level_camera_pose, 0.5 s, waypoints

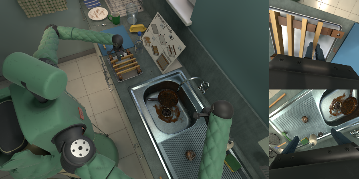R 367 920 300, 0 100 0, -16 0 99, 110. L -123 1199 961, -1 100 0, -41 0 91, 11. Base. Camera 2140, 0 87 49, 100 0 0
R592730325500600500484500599110 L469800490499600500459500591011 B500500500

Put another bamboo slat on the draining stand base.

L469802490499600500459500591000
